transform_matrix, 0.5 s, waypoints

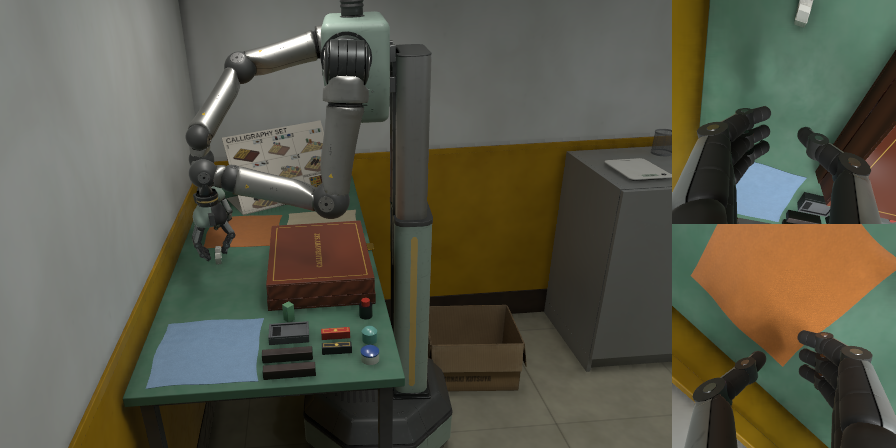R 523 -42 93, -2 -23 -97, -77 62 -13, 38, tips 0 -30 145, 23 24 146, 0 25 147, -23 24 146. L 467 227 118, -1 0 -100, -94 -34 1, 31, tips 0 25 145, 23 -24 147, 0 -24 146, -23 -24 147. Base. Camera 79 1654 858, 2 -91 -42, -100 -1 -4
right matrix: -0.632 -0.775 -0.017 0.523 -0.752 0.619 -0.227 -0.042 0.187 -0.131 -0.974 0.093; gripper: 0.038; thumb: 0.000 -0.030 0.145; index: 0.023 0.024 0.146; middle: 0.000 0.025 0.147; ring: -0.023 0.024 0.146
left matrix: 0.338 -0.941 -0.008 0.467 -0.941 -0.338 0.002 0.227 -0.004 0.007 -1.000 0.118; gripper: 0.031; thumb: 0.000 0.025 0.145; index: 0.023 -0.024 0.147; middle: 0.000 -0.024 0.146; ring: -0.023 -0.024 0.147
base: 0.000 0.000 0.000

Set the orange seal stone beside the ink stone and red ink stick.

right matrix: -0.154 -0.985 0.077 0.539 -0.920 0.115 -0.374 -0.121 0.360 -0.128 -0.924 0.098; gripper: 0.029; thumb: 0.000 -0.025 0.145; index: 0.023 0.024 0.147; middle: 0.000 0.022 0.147; ring: -0.023 0.024 0.147
left matrix: 0.258 -0.966 -0.006 0.482 -0.966 -0.258 0.000 0.158 -0.002 0.006 -1.000 0.109; gripper: 0.032
